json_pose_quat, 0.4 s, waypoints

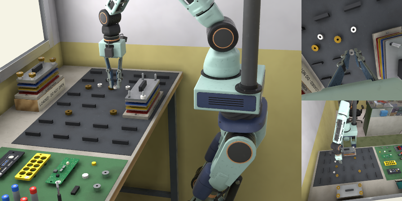R 481 -78 57, 1 0 -100, -100 -2 -1, 19. Base. Camera -194 1584 776, 27 -87 -41, -96 -28 -5
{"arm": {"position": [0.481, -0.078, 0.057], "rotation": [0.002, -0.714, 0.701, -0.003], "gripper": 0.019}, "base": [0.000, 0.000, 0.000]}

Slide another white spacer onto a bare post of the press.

{"arm": {"position": [0.443, -0.025, 0.116], "rotation": [0.000, -0.713, 0.701, -0.002], "gripper": 0.012}}
